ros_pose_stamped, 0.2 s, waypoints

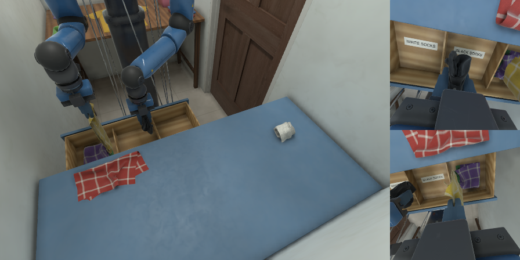R 287 -244 929, 0 0 -100, 0 -100 0, 3. L 289 -63 812, 0 0 -100, 0 -100 0, 27. Base. Camera 856 -98 1444, -55 26 -79, 41 91 2
right_pose: {position: {x: 0.2867, y: -0.2442, z: 0.9287}, orientation: {x: -1.000, y: 0.000, z: 0.000, w: 0.001}}
right_gripper: {position: 0.0026}
left_pose: {position: {x: 0.2890, y: -0.0629, z: 0.8116}, orientation: {x: -1.000, y: 0.001, z: 0.000, w: 0.002}}
left_gripper: {position: 0.0267}
base: {forward: 0.0000, left: 0.0000, turn_left: 0.000}

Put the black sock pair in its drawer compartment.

right_pose: {position: {x: 0.2867, y: -0.2431, z: 0.9296}, orientation: {x: -1.000, y: 0.002, z: -0.002, w: 0.001}}
right_gripper: {position: 0.0000}
left_pose: {position: {x: 0.2890, y: -0.0620, z: 0.8119}, orientation: {x: -1.000, y: 0.001, z: 0.000, w: 0.002}}
left_gripper: {position: 0.0264}
base: {forward: -0.0008, left: -0.0081, turn_left: 0.000}
